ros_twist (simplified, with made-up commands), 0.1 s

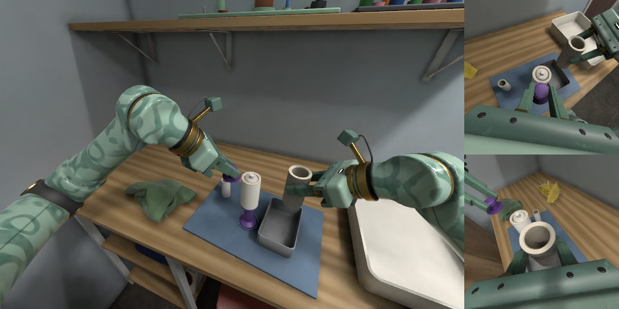R 504 -49 211, 39 71 -59, 88 -48 1, 50. L 471 110 252, 43 -52 -74, -78 -63 -1, 27. Base. Camera 164 24 509, 80 22 -56, 26 -96 0

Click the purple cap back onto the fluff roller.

right_twist: {linear: {x: 0.000, y: 0.000, z: 0.000}, angular: {x: 0.00, y: 0.00, z: 0.00}}
right_gripper: {position: 0.040}
left_twist: {linear: {x: 0.081, y: -0.094, z: -0.004}, angular: {x: 0.00, y: 0.00, z: 0.00}}
left_gripper: {position: 0.000}
cmd_vel: {linear: {x: 0.000, y: 0.000}, angular: {z: 0.00}}
